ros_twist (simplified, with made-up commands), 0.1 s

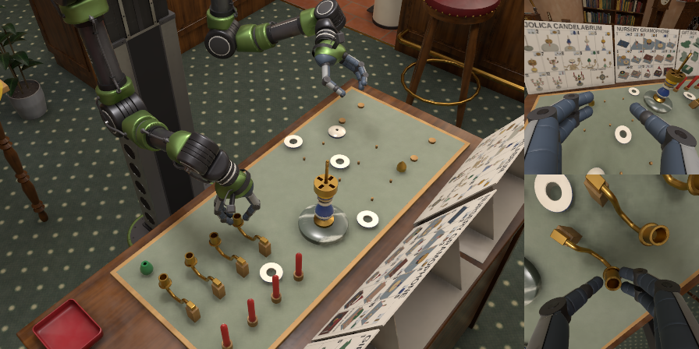R 517 -189 83, 0 0 -100, -69 -72 0, 22, tips 0 -20 145, 12 19 147, -12 20 146. L 520 251 236, 88 -23 -42, -25 -97 0, 50, tips 0 34 146, 12 -33 146, -12 -34 147. Base. Camera 1182 -725 1112, -50 48 -72, 72 70 -4

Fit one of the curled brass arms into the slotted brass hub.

right_twist: {linear: {x: 0.000, y: 0.000, z: 0.000}, angular: {x: 0.00, y: 0.00, z: 0.00}}
right_gripper: {position: 0.013}
right_thumb: {thumb_x: 0.000, thumb_y: 0.017, thumb_z: 0.000}
right_index: {index_x: 0.000, index_y: -0.019, index_z: 0.000}
right_middle: {middle_x: 0.000, middle_y: -0.015, middle_z: 0.000}
left_twist: {linear: {x: 0.000, y: 0.000, z: 0.000}, angular: {x: 0.00, y: 0.00, z: 0.00}}
left_gripper: {position: 0.051}
left_thumb: {thumb_x: 0.000, thumb_y: 0.000, thumb_z: 0.000}
left_index: {index_x: 0.000, index_y: 0.000, index_z: 0.000}
left_middle: {middle_x: 0.000, middle_y: 0.000, middle_z: 0.000}
cmd_vel: {linear: {x: 0.000, y: 0.000}, angular: {z: 0.00}}
